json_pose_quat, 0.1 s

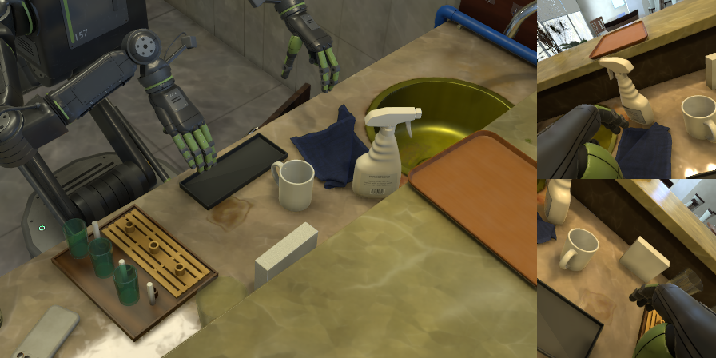R 480 -69 140, -1 0 -100, 100 -1 -1, 96, tips 15 -20 119, 21 112 120, 4 113 121, -13 114 118, -28 110 99. L 524 230 176, 17 -25 -95, -98 -17 -13, 92, tips 15 7 125, 24 -100 125, 6 -101 125, -10 -40 66, -22 -39 59. Base. Camera 1336 -747 1153, -48 51 -71, 71 70 2
{"right": {"position": [0.480, -0.069, 0.140], "rotation": [0.001, -0.710, -0.704, 0.003], "gripper": 0.096, "thumb": [0.015, -0.020, 0.119], "index": [0.021, 0.112, 0.120], "middle": [0.004, 0.113, 0.121], "ring": [-0.013, 0.114, 0.118], "little": [-0.028, 0.110, 0.099]}, "left": {"position": [0.524, 0.230, 0.176], "rotation": [0.041, 0.750, -0.643, 0.150], "gripper": 0.092, "thumb": [0.015, 0.007, 0.125], "index": [0.024, -0.100, 0.125], "middle": [0.006, -0.101, 0.125], "ring": [-0.010, -0.040, 0.066], "little": [-0.022, -0.039, 0.059]}, "base": [0.000, 0.000, 0.000]}

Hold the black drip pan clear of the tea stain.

{"right": {"position": [0.485, -0.040, 0.128], "rotation": [0.001, -0.710, -0.704, 0.002], "thumb": [0.015, -0.018, 0.120], "index": [0.021, 0.113, 0.120], "middle": [0.004, 0.114, 0.121], "little": [-0.028, 0.111, 0.098]}, "left": {"position": [0.553, 0.237, 0.181], "rotation": [0.058, 0.761, -0.607, 0.221], "thumb": [0.015, 0.007, 0.124], "little": [-0.021, -0.039, 0.059]}}
